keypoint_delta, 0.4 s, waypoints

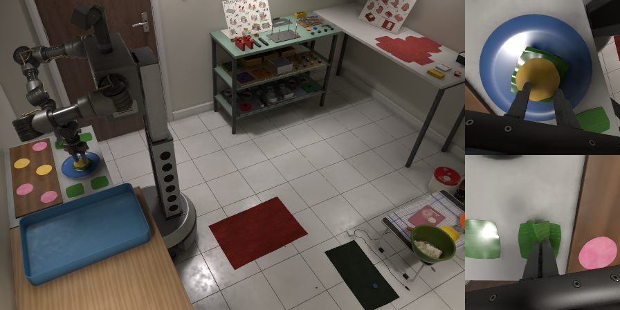R -954 1327 1585, -2 100 -2, -73 -3 -68, 3. L -783 1326 1407, 0 100 0, 97 0 -22, 36. Base. Camera 1376, 0 67 74, 100 -1 0

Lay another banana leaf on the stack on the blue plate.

R605460451473499467476488454 L567487441492500518506499482 B500500500
